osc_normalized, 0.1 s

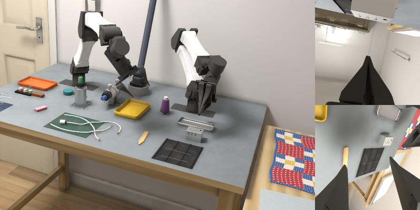R 322 138 999, -6 66 -75, -47 64 60, 75. L 305 383 950, 95 -1 -30, 2 100 1, 1. Camera 1591 648 1543, -87 -29 -40, -35 93 8

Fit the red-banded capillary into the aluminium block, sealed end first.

[0.000, 0.000, 0.000, 0.000, 0.000, 0.000, -1.00, 0.001, 0.001, -0.011, 0.000, 0.000, 0.000, 1.00]
